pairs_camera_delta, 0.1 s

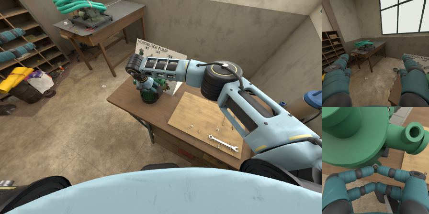R -68 -101 636, 14 28 95, 95 23 -21, 4, tips 19 -10 106, 19 11 109, -19 7 107, -19 -7 106. L -456 -192 295, -12 -80 59, 98 -2 18, 112, tips 19 66 131, 19 -66 131, -19 -66 131, -19 66 131. Base. Camera 675, 0 -54 -84

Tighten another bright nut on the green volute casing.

R: position x=+5 y=+1 z=+0 rotation rx=-1.8 ry=-4.0 rz=-14.5 grip=+1 thumb thumb_x=+0 thumb_y=+0 thumb_z=+0 index index_x=+0 index_y=+1 index_z=+1 middle middle_x=+0 middle_y=-1 middle_z=-1 ring ring_x=+0 ring_y=+1 ring_z=-1 | L: position x=+0 y=+0 z=+0 index index_x=+0 index_y=+0 index_z=+0 middle middle_x=+0 middle_y=+0 middle_z=+0 | base forward=+0 left=+0 turn_left=+0.0
